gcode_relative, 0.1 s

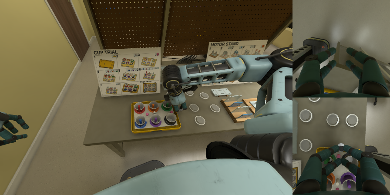R 348 -279 120, -6 -37 -93, -98 17 0, 7, tips 19 -12 130, 19 12 131, -19 6 128, -19 -6 128. L 409 420 161, 0 0 -100, 98 17 0, 24, tips 19 20 131, 19 -20 131, -19 -20 131, -19 20 131. Base. Head -18 52. Camera 124 -23 566, 58 -19 -79, -31 -95 0

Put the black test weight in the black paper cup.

T1 G91 G1 X-4.9 Y14.5 Z0.1 A-0.1 B-0.2 C0.1 S0.0
